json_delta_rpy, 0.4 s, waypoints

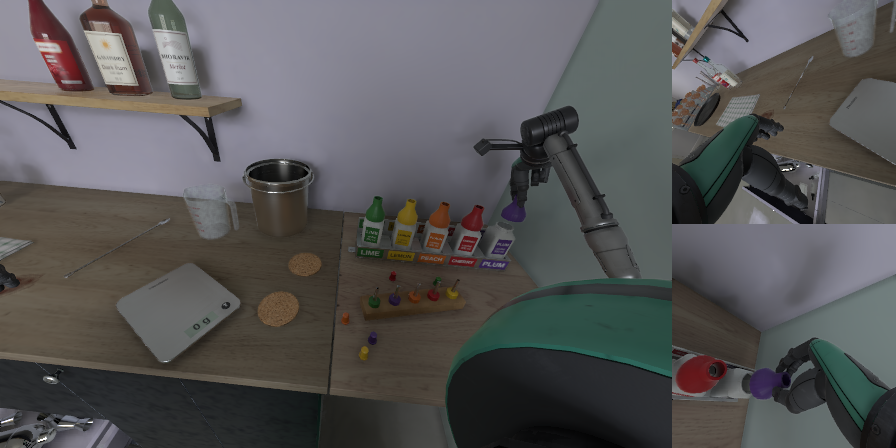R 278 -760 219, -27 -19 -94, 48 -87 4, 17, tips 15 30 124, 23 63 126, 6 62 125, -10 43 56, -22 42 51. L 571 207 153, 0 0 -100, -100 0 0, 96, tips 15 12 123, 21 -106 124, 4 -106 125, -13 -107 122, -28 -104 102. Base. Head -36 29. Camera 121 -53 474, 66 -51 -56, -58 -81 6

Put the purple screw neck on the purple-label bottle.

{"right": {"position": {"x": -1.6, "y": 1.2, "z": -14.0}, "rotation": {"roll": 0.3, "pitch": 0.4, "yaw": 1.5}, "grip": 0.04, "thumb": {"thumb_x": 1.8, "thumb_y": 13.6, "thumb_z": -3.9}, "index": {"index_x": -1.2, "index_y": -8.1, "index_z": -2.3}, "middle": {"middle_x": -0.1, "middle_y": -5.7, "middle_z": -2.1}, "ring": {"ring_x": -0.1, "ring_y": 0.5, "ring_z": -0.2}, "little": {"little_x": 0.7, "little_y": -0.7, "little_z": 0.6}}, "left": {"position": {"x": 0.9, "y": -0.7, "z": -0.9}, "rotation": {"roll": 0.0, "pitch": -0.1, "yaw": 0.0}}, "base": {"forward": 0.2, "left": -0.1, "turn_left": 0.0}, "head": {"pan": 1.0, "tilt": 0.7}}
